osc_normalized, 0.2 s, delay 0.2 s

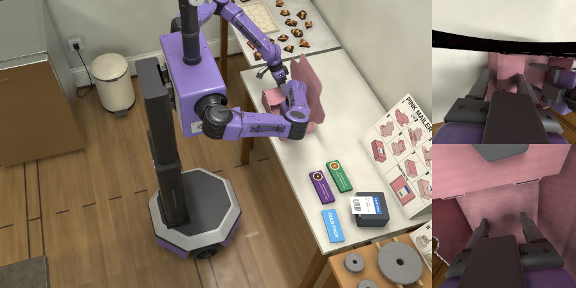R 486 -24 15, 0 0 -100, 100 0 0, 70. L 505 113 69, 25 -38 -89, -10 -92 37, 60. Base. Camera -202 -1156 1626, 16 56 -82, 96 -29 -1

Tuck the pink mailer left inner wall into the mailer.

[0.000, 0.000, 0.000, 0.000, 0.000, 0.000, -0.49, -0.012, 0.011, -0.068, 0.125, -0.080, 0.053, -0.27, 0.000, 0.000, 0.000]
